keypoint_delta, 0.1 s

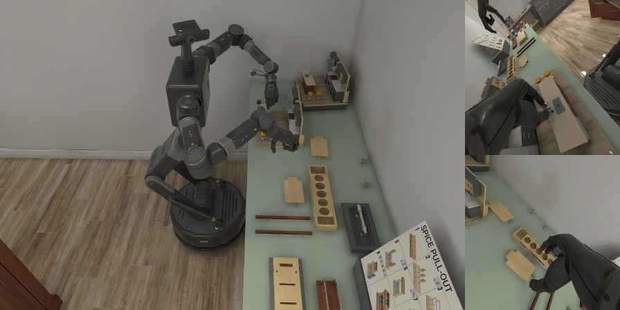R 188 1050 1116, 1 100 0, 99 -1 14, 67, tips 15 6 124, 24 88 125, 6 88 125, -10 40 66, -21 39 60. L 166 1200 1641, 1 100 -3, 4 3 100, 0, tips 15 -36 124, 16 -56 125, 6 -44 68, -10 -42 60, -22 -40 54. Base. Camera 2124, -2 69 72, 100 3 0

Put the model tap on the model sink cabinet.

R500502500t500500500i500500500m500501500r500500499l500500500 L500502500t500496499i500505499m500500500r500500500l500500500 B500500500
